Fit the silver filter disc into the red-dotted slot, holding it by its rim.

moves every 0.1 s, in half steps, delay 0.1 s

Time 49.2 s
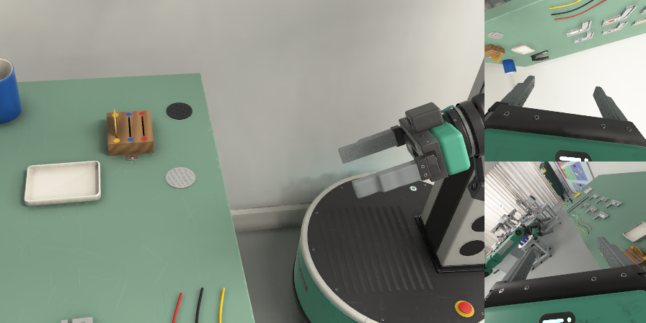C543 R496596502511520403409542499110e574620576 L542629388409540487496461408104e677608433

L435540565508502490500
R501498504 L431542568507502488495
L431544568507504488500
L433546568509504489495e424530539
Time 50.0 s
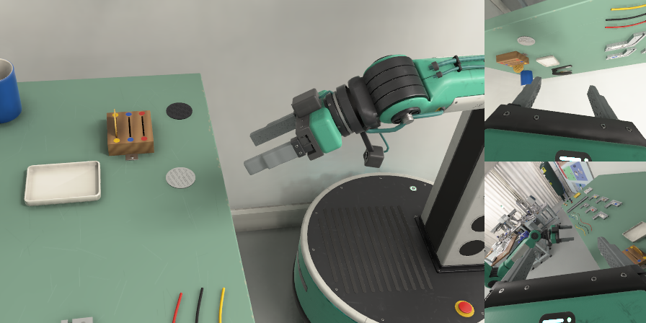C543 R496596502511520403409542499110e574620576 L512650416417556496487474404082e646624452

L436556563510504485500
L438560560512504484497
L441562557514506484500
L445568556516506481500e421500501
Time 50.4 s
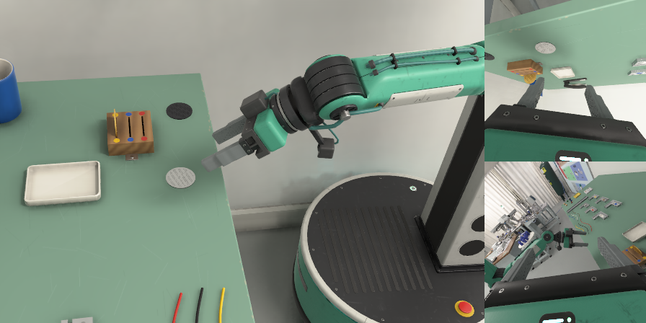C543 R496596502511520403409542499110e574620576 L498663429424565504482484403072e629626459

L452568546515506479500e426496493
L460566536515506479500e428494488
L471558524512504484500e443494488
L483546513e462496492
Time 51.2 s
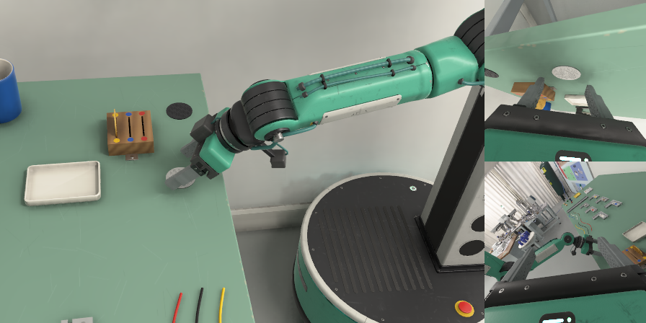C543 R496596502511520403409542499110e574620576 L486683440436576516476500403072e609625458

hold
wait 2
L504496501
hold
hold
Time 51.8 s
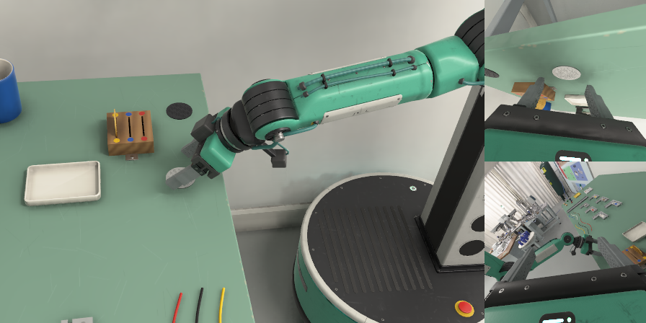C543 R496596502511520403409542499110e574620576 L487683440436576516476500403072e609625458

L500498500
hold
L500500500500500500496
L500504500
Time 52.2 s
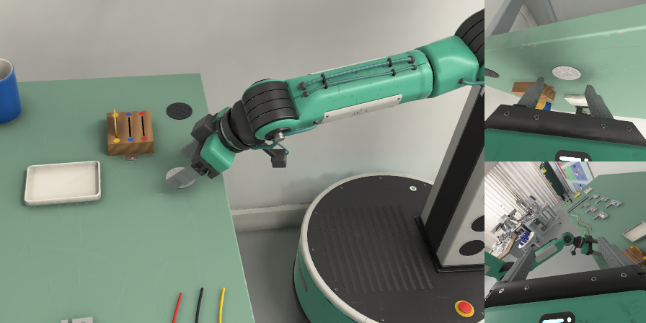C543 R496596502511520403409542499110e574620576 L486683440436576516476500403071e609625458

L498510501500500500497
L499512502
L499510502500500500496
L501510502
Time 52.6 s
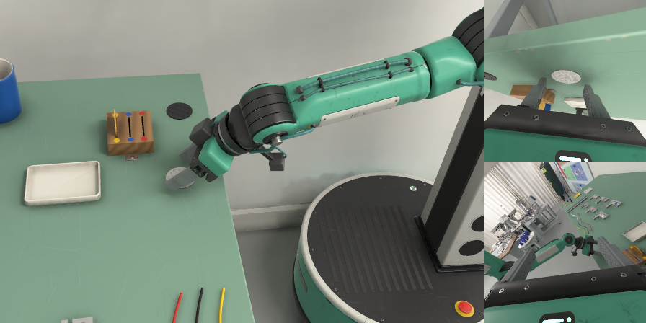C543 R496596502511520403409542499110e574620576 L486685440437576516476500403061e608625458

L500510500
L502508499
L502506499
hold
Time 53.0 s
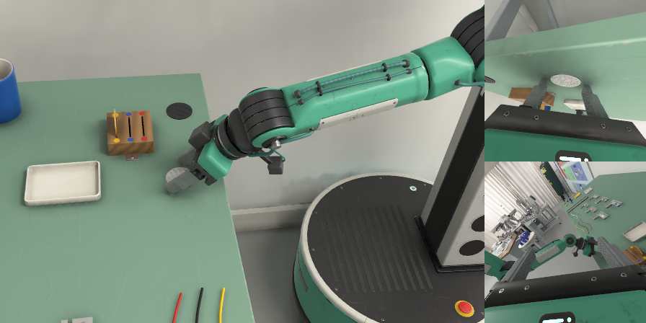C543 R496596502511520403409542499110e574620576 L485687440436575516476500403060e607625458

L502506501500500500495
hold
L502508501499500498483
hold
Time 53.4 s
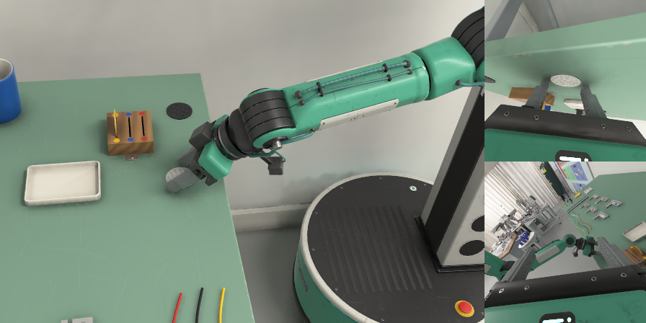C543 R496596502511520403409542499110e574620576 L485687440436575516476500403050e607625458

hold
L502500501
L502488501
L502472501500500500500
L502456501
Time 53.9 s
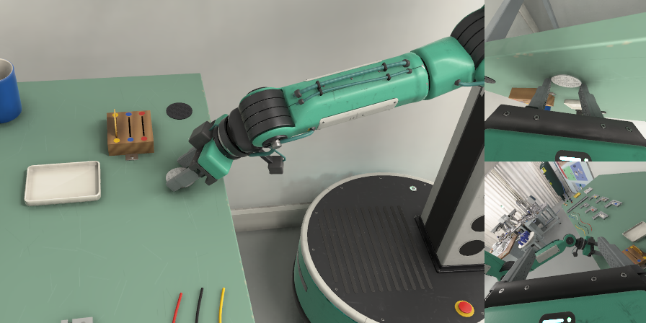C543 R496596502511520403409542499110e574620576 L485685440437576516476500403049e608625459

L502464501
L502482499
hold
hold
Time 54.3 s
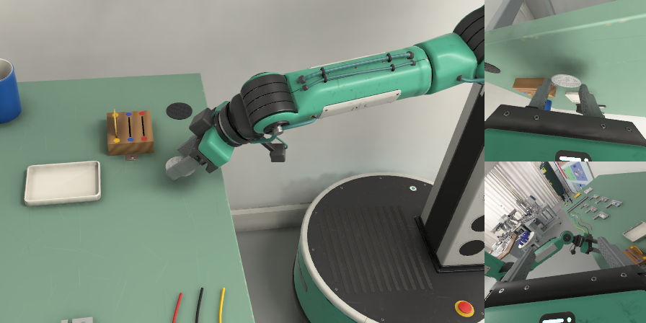C543 R496596502511520403409542499110e574620576 L486680440436576516476500403049e608625459

L502498501498502501500
L503490503492508502500
L501482504485514504500
L501478504477520506500e510504477
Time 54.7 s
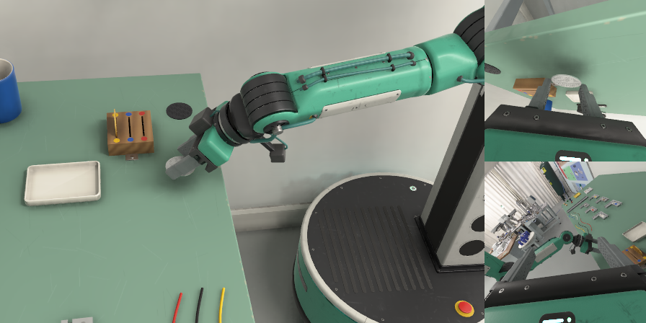C543 R496596502511520403409542499110e574620576 L486679441436576516473498404049e609625459

L500476506475524507500
L500478508473526507500
L498478509473526507500
L499480511473526507500
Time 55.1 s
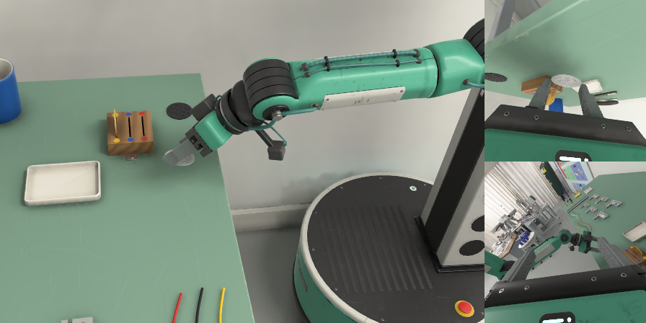C543 R496596502511520403409542499110e574620576 L485675442435575512456476413049e612626453

L497480511473524507500
L497482513472524505500
L495482514472524505500
L493484514472526505500
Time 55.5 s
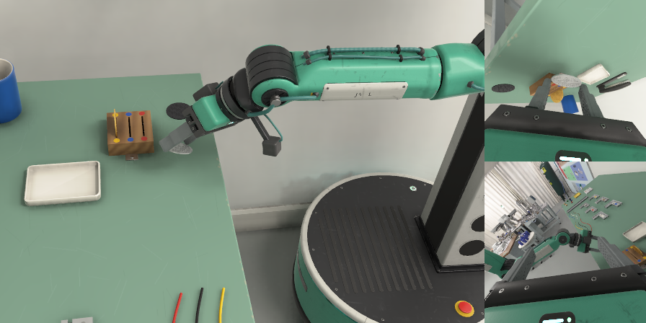C543 R496596502511520403409542499110e574620576 L484671444434574509443458429049e613626449

L494486516472526505500
L495486518472524505500e495496472
L495488518472524503500
L492490517472524503500
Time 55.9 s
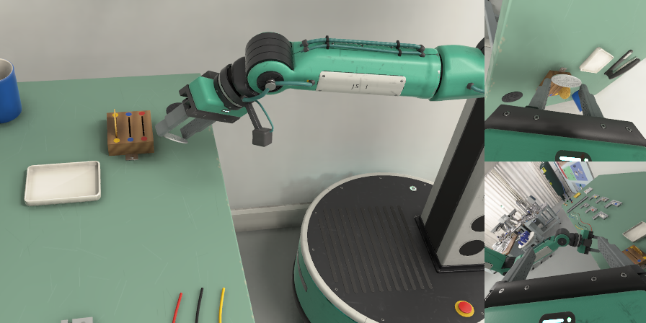C543 R496596502511520403409542499110e574620576 L483668448432573506434443452049e613625444

L492492517472524503500
L493492519472524503500
L493492519472524503500
L492492517472526503500
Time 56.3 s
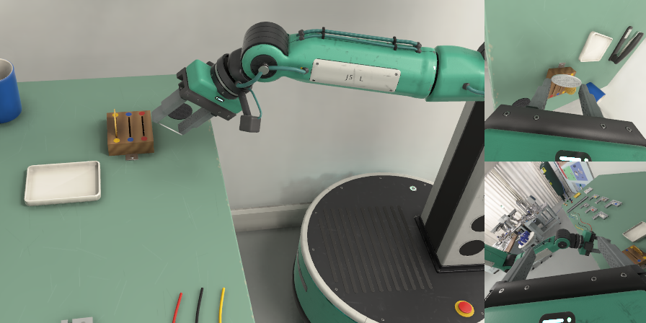C543 R496596502511520403409542499110e574620576 L481667451431573504429434474049e611625441

L492494517470526504500
L492498517471524502500
L491498519471522502500
L491498519471524502500e478494481
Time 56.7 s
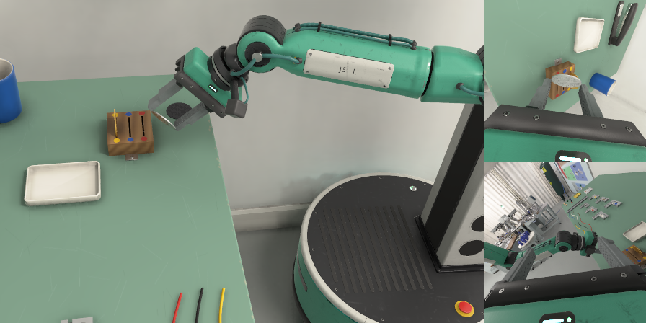C543 R496596502511520403409542499110e574620576 L479666455430572501428430502049e609624437

L492500517471524502500e478494479
L492500515471524502500e478492481
L492500515469524502500e477492485
L494502516469524500500e476492488
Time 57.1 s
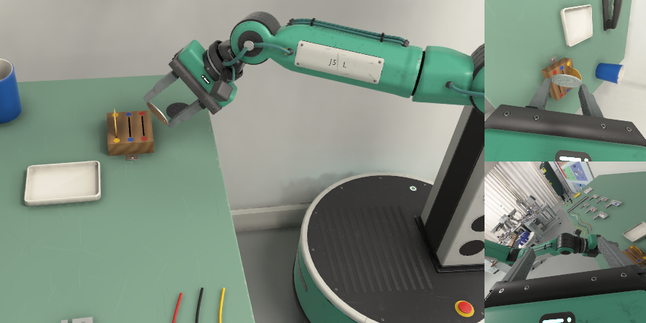C543 R496596502511520403409542499110e574620576 L476666459429570498433433533049e604622433

L492502515471522500500e476492488
L491502513471522500500
L493504512471524500500
L493504512471524500500
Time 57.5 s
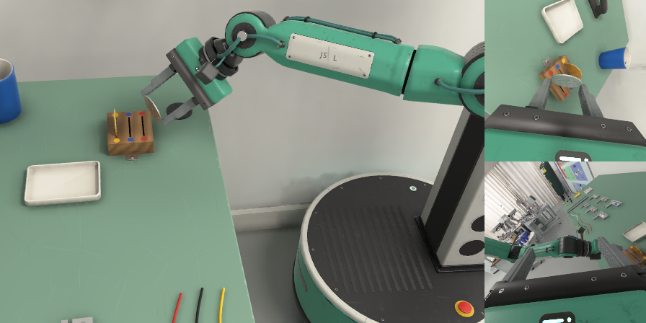C543 R496596502511520403409542499110e574620576 L474667461428569494440442555049e600621431

L495506512471522500500
L494506510468522498500
L494506510468522498500
L494506508470522498500
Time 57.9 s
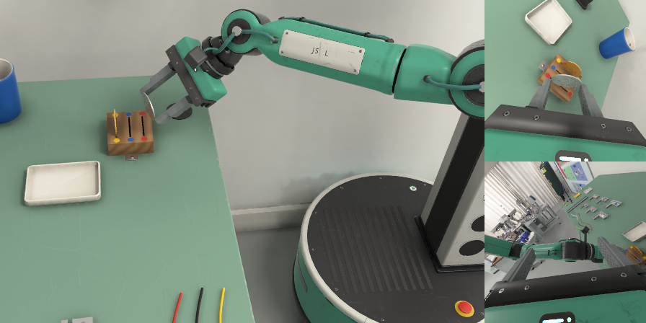C543 R496596502511520403409542499110e574620576 L473669464427568491451458576049e596619429

L495508505470522498500
L497508503470522498500e475486486
L497510503470522498500e474486486
L499510502472522497500
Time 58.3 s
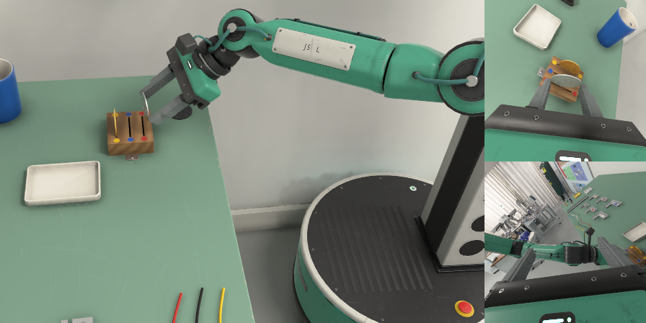C543 R496596502511520403409542499110e574620576 L471671465427567488464477591049e592617427

L498508501474520497500
L500506500479516498500
L500504500483512498500
hold
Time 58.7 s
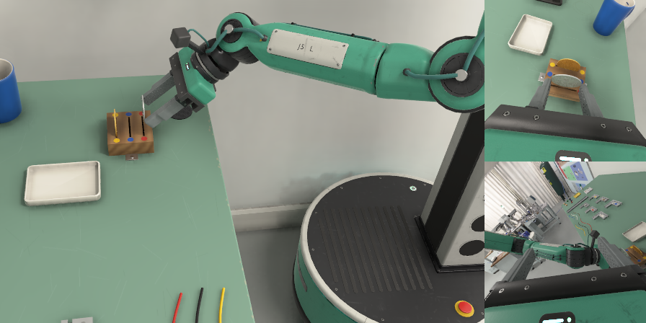C543 R496596502511520403409542499110e574620576 L470673465426566486478496597049e588615425

hold
L502498501500500500500
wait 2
L502498499
L502500501
L501506502
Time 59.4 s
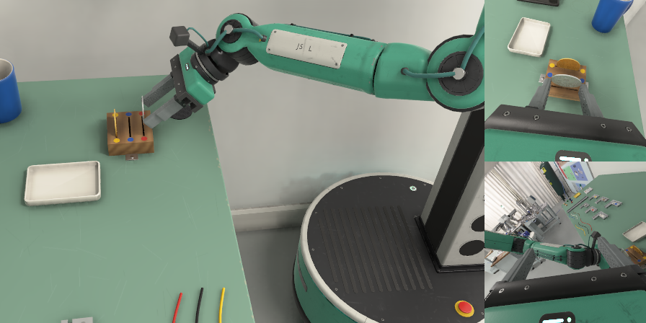C543 R496596502511520403409542499110e574620576 L470674465426566486481500598049e587615425

L499508504
L499508502
L501506502
hold
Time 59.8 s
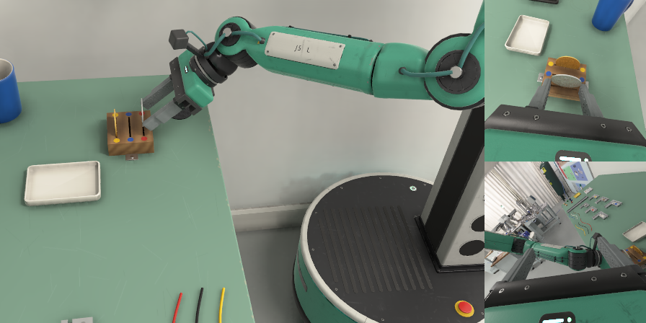C543 R496596502511520403409542499110e574620576 L470676465426566486481500598049e587615426

hold
L504498499
hold
hold
hold
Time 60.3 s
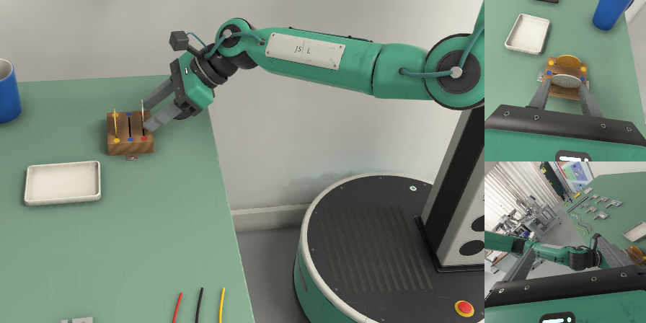C543 R496596502511520403409542499110e574620576 L470676465426566486481500598049e587615426

L500502500
L500508500
L502508501
L502506501
L502506501499500498500
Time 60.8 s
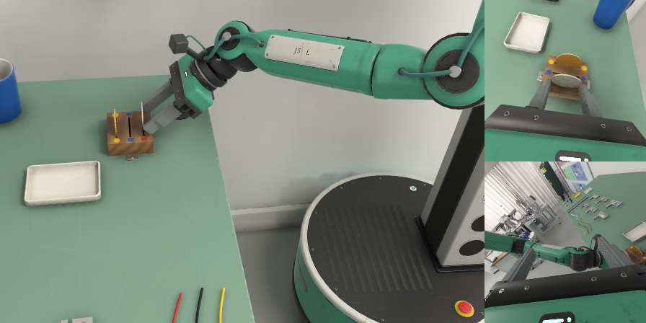C543 R496596502511520403409542499110e574620576 L470678465426566486481500598049e587616427

L502504501500500494500
L502502501502500485500
L504502501504500476500
L504500501505500474500
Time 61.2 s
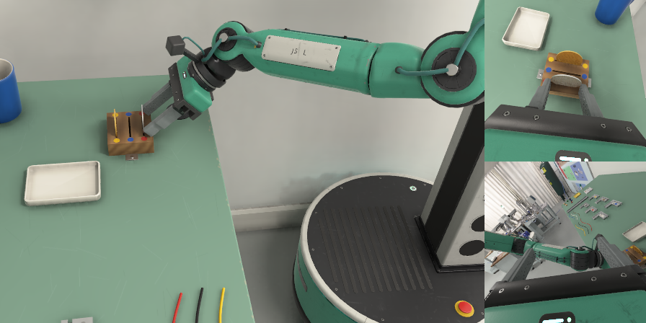C543 R496596502511520403409542499110e574620576 L470679465432572486481501598049e584614427

L504500501505500474500
L504498501505500474500
L504498501505500472500e461480500
L504500501505500472500
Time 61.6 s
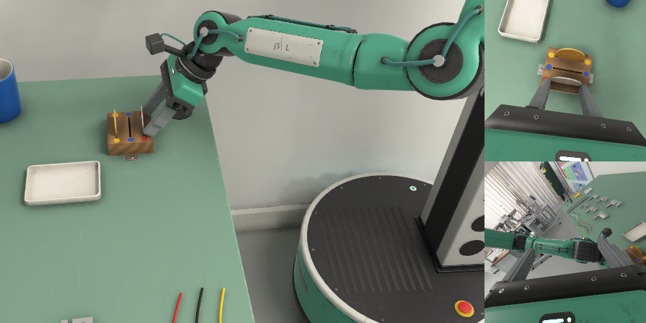C543 R496596502511520403409542499110e574620576 L470680465445583489481501598049e579612427

L504500501505500474500
L504502501504500484500
L504502501
L504504499
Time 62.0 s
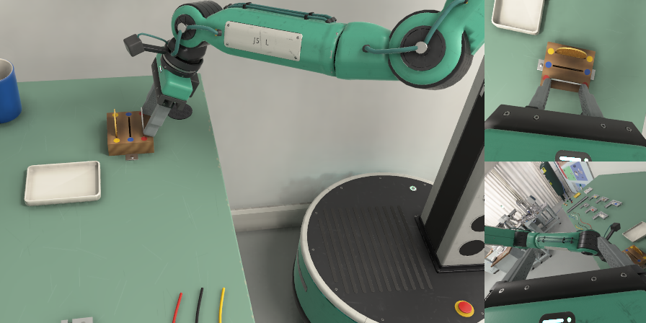C543 R496596502511520403409542499110e574620576 L470680466460591491481501598049e573609428

L504498499
hold
hold
hold
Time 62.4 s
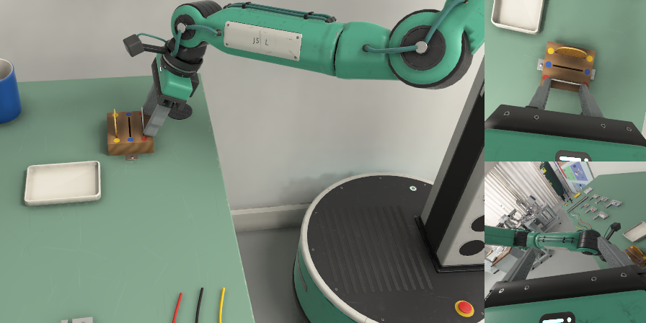C543 R496596502511520403409542499110e574620576 L471680466460591492481501598049e573609428

hold
hold
L502498499500500500517
hold
hold
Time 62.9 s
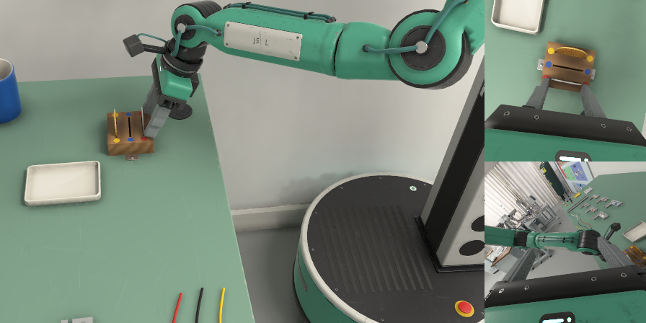C543 R496596502511520403409542499110e574620576 L471680466460591492481501598066e573609428

hold
L506490500500500500506
L511476503
L520460505500500500504
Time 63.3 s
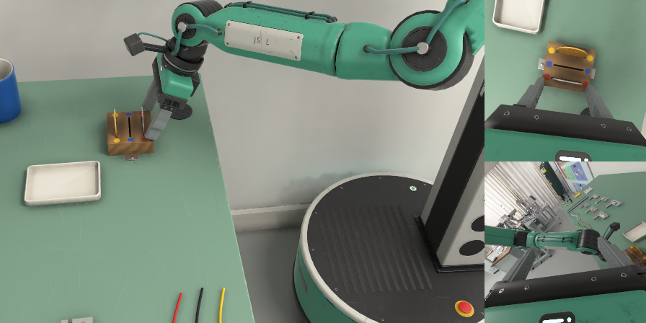C543 R496596502511520403409542499110e574620576 L472678466460591492481501598072e574609427

L529442507
L536428509500500500504
L542420509
L540424510
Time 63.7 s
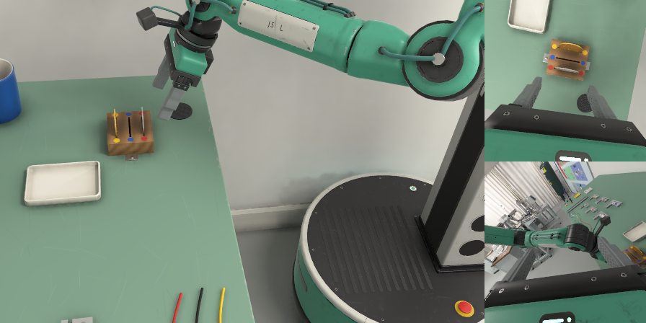C543 R496596502511520403409542499110e574620576 L477666467460591492481501598080e577609422

L535434507
L524454506e500494485
L513478503
hold
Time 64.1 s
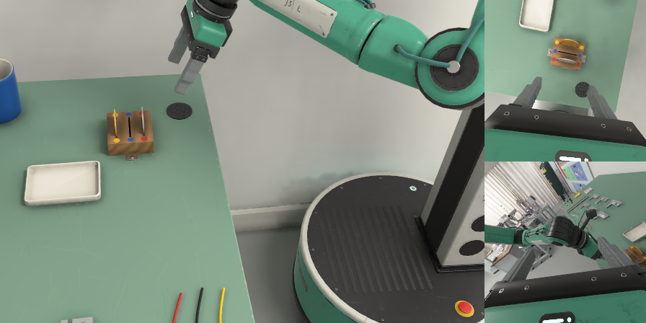C543 R496596502511520403409542499110e574620576 L484654468460591492481501598080e580609418

hold
hold
hold
hold
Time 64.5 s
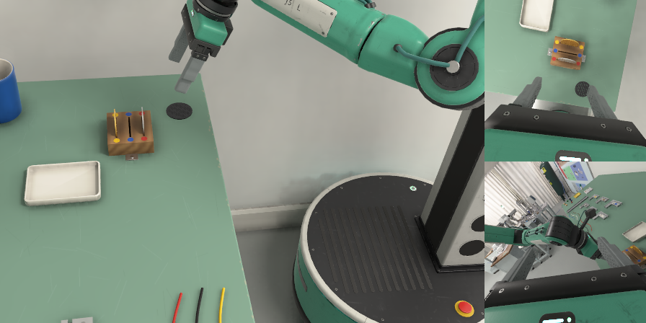C543 R496596502511520403409542499110e574620576 L484654468460591492481501598080e580609417

hold
hold
hold
hold
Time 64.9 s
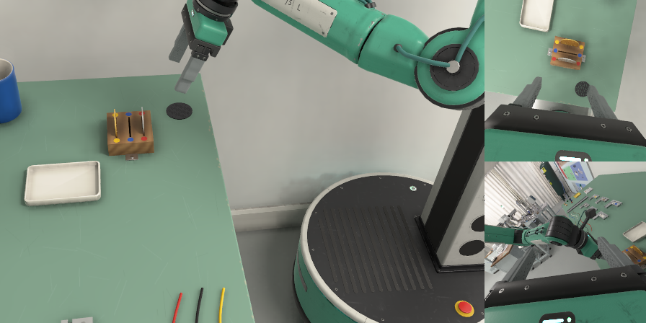C543 R496596502511520403409542499110e574620576 L484654468460591492481501598080e580609417

done
